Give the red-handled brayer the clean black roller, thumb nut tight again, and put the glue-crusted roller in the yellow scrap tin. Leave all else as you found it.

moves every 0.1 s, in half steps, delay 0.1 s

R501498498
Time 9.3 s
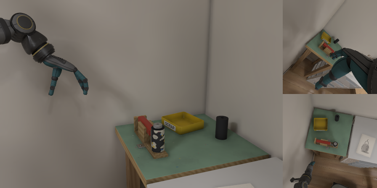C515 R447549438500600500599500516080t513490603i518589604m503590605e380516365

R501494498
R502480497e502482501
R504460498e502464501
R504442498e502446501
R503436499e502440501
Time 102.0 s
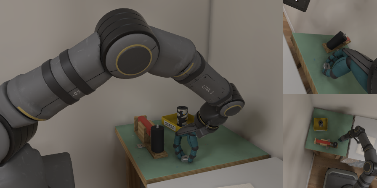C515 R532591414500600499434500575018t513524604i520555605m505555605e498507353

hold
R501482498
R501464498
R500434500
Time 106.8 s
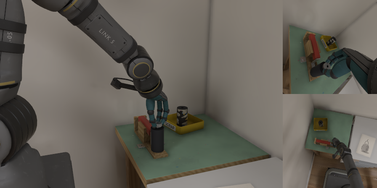C515 R513569423499600499563501578018t513525604i520555605m505555605e452476358

R500500500500550500500
R500500500502552501500
R503500499500554500500
R503500499501554498500
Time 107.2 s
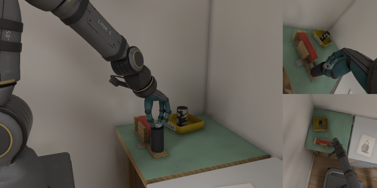C515 R512569423499600500582501558018t512525604i520555605m505555605e450476359

R504498500499554497500
R504500500501564498500
R504500500500590500500
R505500499500620500500e541516549
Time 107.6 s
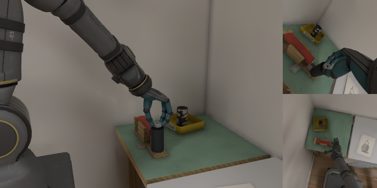C515 R513569424499600500596501527018t513524604i520555605m505555605e451477361

R504500498500640500500
R503500499498650499500
R501500498498652499500
R501500498498652499500
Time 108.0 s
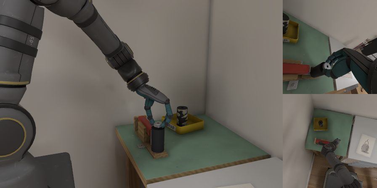C515 R513569424500600501587501451018t513524604i520555605m505555605e460481373

R499500497498652499500
R499500497499648502500
R499500497499636502500
R499500497499616502500t502508498i499495499m500496499
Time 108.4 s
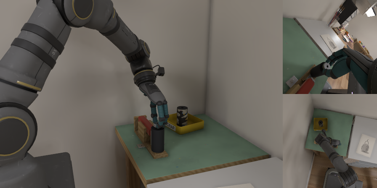C515 R513569424500600500524500403018t513524604i520555605m505555605e470491384

R501500498499576502500t500502500i500499500m500499500
Rt500499500i500501500m500501500
Rt500499500i500502500m500502500
Rt500498500i500502500m500502500
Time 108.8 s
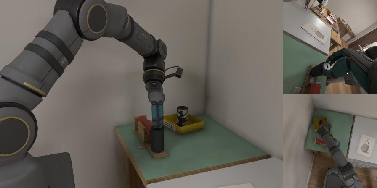C515 R513569424500600500491500400021t512522604i520556605m505557605e474496387

Rt500498500i500503500m500503500
Rt500498500
Ri500501500
Rt500498500i500501500m500501500
hold
R499498497500492500500
R499498497500462500500
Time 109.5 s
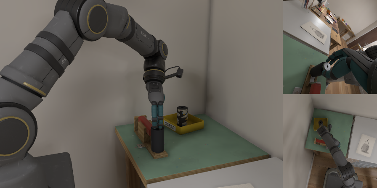C515 R513569424500600500491500400027t512519604i520559605m505560605e474496387

R499498497500426500500
R499500497500392500500
R499498497500372500500e453442447
R501498498500362500500
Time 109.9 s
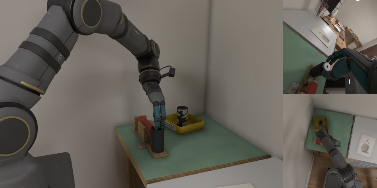C515 R513569423500600500530500405028t512519604i520560605m505560605e468489383

R501498498500360500500
R500498500500358500500
R498498499500358500500
R499498497502358501500
